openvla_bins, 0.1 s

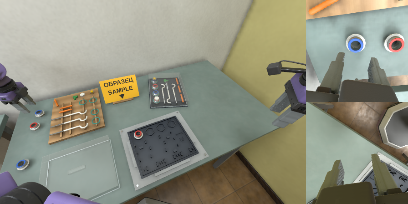R 377 40 399, 0 67 74, -41 68 -61, 50. L -619 25 662, 2 67 74, 7 74 -67, 43. Base. Camera 1434, 0 -67 -74

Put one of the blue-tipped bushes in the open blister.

128 128 128 128 128 128 135 128 128 129 128 128 128 116 128 128 128
